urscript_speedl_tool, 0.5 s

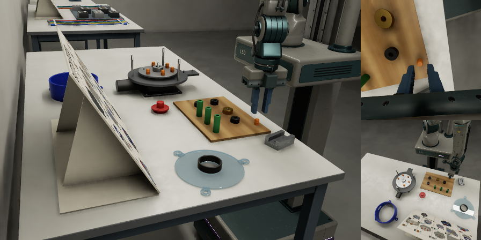R 243 372 898, 1 100 1, 98 -1 22, 23. Base. Camera 431, 2 42 91, 100 -4 0

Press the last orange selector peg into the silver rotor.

speedl(in_tool([0.002, -0.003, 0.019, 0.01, 0.00, 0.00]), a=5)
rq_move(202)
set_base([0.000, 0.000, 0.000])
